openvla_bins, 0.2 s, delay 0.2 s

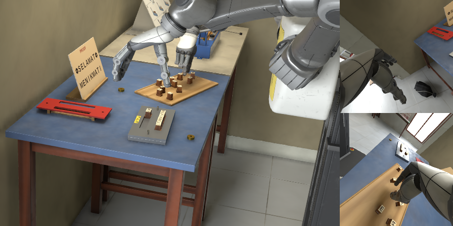R 66 -169 2265, -8 92 39, -35 34 -88, 12, tips 15 31 134, 17 71 136, 7 47 80, -11 44 71. L -64 -87 1399, -9 91 40, 98 16 -16, 104, tips 9 10 133, 25 -112 135, 6 -113 135, -11 -113 131. Base. Camera 815, 9 -91 -40

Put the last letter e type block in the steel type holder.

132 126 138 128 141 133 30 128 128 128 128 128 128 128 128 128 128 128 128 128 128 128 128 128 128 255 128 128 128 128 128 128 128 128 128 128 128 128 128 128 128
